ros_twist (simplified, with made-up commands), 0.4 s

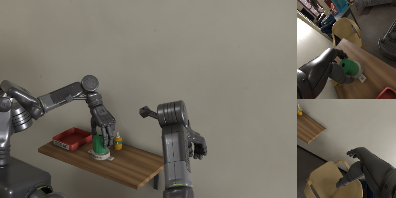R 409 -398 229, 0 0 -100, 100 0 0, 96, tips 15 -12 123, 21 106 124, 4 106 125, -13 107 122, -28 104 102. L 610 75 65, 0 0 -100, 29 96 0, 65, tips 15 -7 125, 23 -87 126, 6 -87 125, -10 -40 66, -21 -39 60. Base. Camera -732 -1006 962, 78 50 -38, 56 -83 4

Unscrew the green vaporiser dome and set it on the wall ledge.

right_twist: {linear: {x: 0.001, y: -0.001, z: -0.001}, angular: {x: 0.00, y: 0.00, z: 0.00}}
right_gripper: {position: 0.096}
right_thumb: {thumb_x: 0.000, thumb_y: 0.000, thumb_z: 0.000}
right_index: {index_x: 0.000, index_y: 0.000, index_z: 0.000}
right_middle: {middle_x: 0.000, middle_y: 0.000, middle_z: 0.000}
right_ring: {ring_x: 0.000, ring_y: 0.000, ring_z: 0.000}
right_little: {little_x: 0.000, little_y: 0.000, little_z: 0.000}
left_twist: {linear: {x: 0.001, y: -0.002, z: 0.000}, angular: {x: 0.00, y: 0.01, z: 0.09}}
left_gripper: {position: 0.038}
left_thumb: {thumb_x: 0.000, thumb_y: -0.022, thumb_z: 0.000}
left_index: {index_x: 0.000, index_y: 0.024, index_z: 0.000}
left_middle: {middle_x: -0.001, middle_y: 0.023, middle_z: 0.000}
left_ring: {ring_x: 0.000, ring_y: 0.000, ring_z: 0.000}
left_little: {little_x: 0.000, little_y: 0.000, little_z: 0.000}
cmd_vel: {linear: {x: 0.000, y: 0.000}, angular: {z: 0.000}}
